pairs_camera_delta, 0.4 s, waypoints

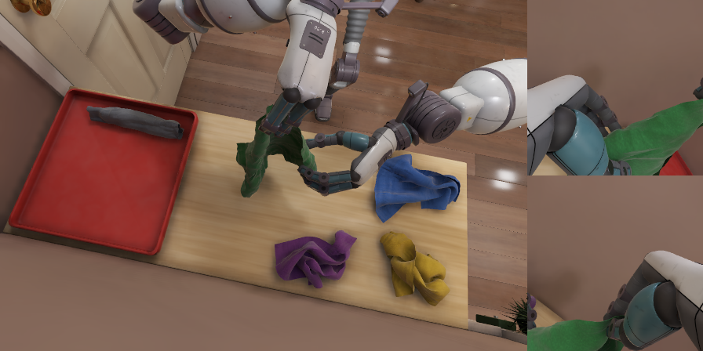R 22 -83 474, -36 52 77, -15 79 -60, 0, tips 20 50 153, 30 62 155, 5 59 153. L 97 -37 609, -93 -9 34, 20 -94 28, 41, tips 22 -28 153, 30 -88 155, 6 -89 154. Base. Camera 765, 3 -29 -96

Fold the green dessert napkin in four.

R: position x=+0 y=+0 z=+0 grip=+1 thumb thumb_x=+5 thumb_y=+34 thumb_z=-16 index index_x=-1 index_y=-25 index_z=-12 middle middle_x=+1 middle_y=-9 middle_z=-5 | L: position x=+7 y=+3 z=+17 rotation rx=+0.6 ry=-3.9 rz=+1.1 grip=+1 thumb thumb_x=+0 thumb_y=+0 thumb_z=+0 middle middle_x=+0 middle_y=+0 middle_z=+0
